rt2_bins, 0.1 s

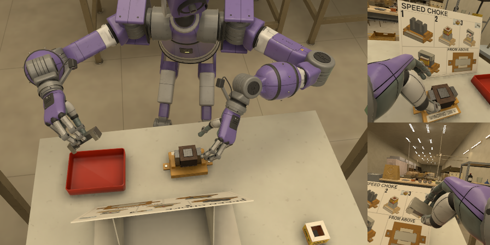R 652 -230 263, 39 60 -70, 86 4 51, 23, tips 14 27 124, 25 65 126, 6 65 125, -10 43 55. L 553 94 112, 14 -66 -74, -98 -21 0, 68, tips 15 -6 124, 24 -88 126, 6 -89 125, -10 -41 66. Base. Camera 1174 84 1056, -60 -5 -80, -8 100 0

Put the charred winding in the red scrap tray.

0 128 128 128 128 128 128 235 128 128 128 128 128 128 128 128 128 128 128 128 129 122 121 128 128 128 76 128 128 128 128 128 128 128 128 128 128 128 128 128 128 128
